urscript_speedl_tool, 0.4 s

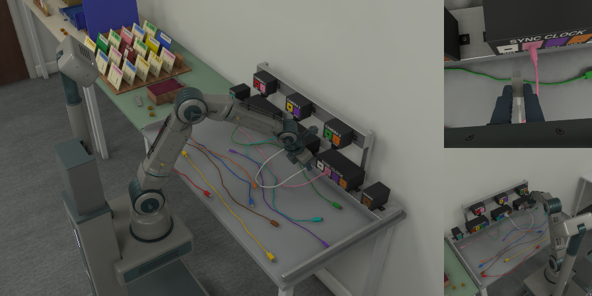R 296 1182 1394, 42 88 22, 50 -2 -87, 14. Base. Camera 1279, -1 62 79, 100 2 0

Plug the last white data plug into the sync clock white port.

speedl(in_tool([0.018, -0.018, 0.082, 0.05, 0.02, -0.09]), a=5)
rq_move(255)
set_base([0.000, 0.000, 0.000])
